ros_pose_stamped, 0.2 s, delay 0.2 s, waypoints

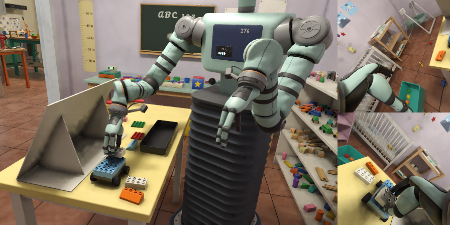R 519 -186 86, 1 0 -100, 93 38 1, 26, tips 13 18 104, 19 56 106, 3 57 105. L 470 172 243, 0 0 -100, -100 0 0, 81, tips 13 10 103, 18 -89 104, 3 -90 105. Base. Camera 938 341 457, -75 -57 -33, -61 79 5
right_pose: {position: {x: 0.5194, y: -0.1865, z: 0.0860}, orientation: {x: 0.558, y: 0.830, z: 0.004, w: 0.001}}
right_gripper: {position: 0.0257}
right_thumb: {thumb_x: 0.0126, thumb_y: 0.0185, thumb_z: 0.1044}
right_index: {index_x: 0.0185, index_y: 0.0563, index_z: 0.1056}
right_middle: {middle_x: 0.0031, middle_y: 0.0573, middle_z: 0.1055}
left_pose: {position: {x: 0.4704, y: 0.1723, z: 0.2434}, orientation: {x: 0.707, y: -0.707, z: -0.001, w: 0.000}}
left_gripper: {position: 0.0806}
left_thumb: {thumb_x: 0.0127, thumb_y: 0.0103, thumb_z: 0.1033}
left_index: {index_x: 0.0178, index_y: -0.0890, index_z: 0.1043}
left_middle: {middle_x: 0.0034, middle_y: -0.0895, middle_z: 0.1052}
base: {forward: 0.0000, left: 0.0000, turn_left: 0.000}

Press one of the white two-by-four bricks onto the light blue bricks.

right_pose: {position: {x: 0.5199, y: -0.1857, z: 0.0818}, orientation: {x: 0.558, y: 0.830, z: 0.004, w: 0.002}}
right_gripper: {position: 0.0116}
right_thumb: {thumb_x: 0.0157, thumb_y: 0.0467, thumb_z: 0.0944}
right_index: {index_x: 0.0170, index_y: 0.0365, index_z: 0.0986}
right_middle: {middle_x: 0.0036, middle_y: 0.0475, middle_z: 0.1023}
left_pose: {position: {x: 0.4708, y: 0.1726, z: 0.2431}, orientation: {x: 0.707, y: -0.707, z: -0.001, w: 0.000}}
base: {forward: 0.0001, left: 0.0000, turn_left: 0.000}
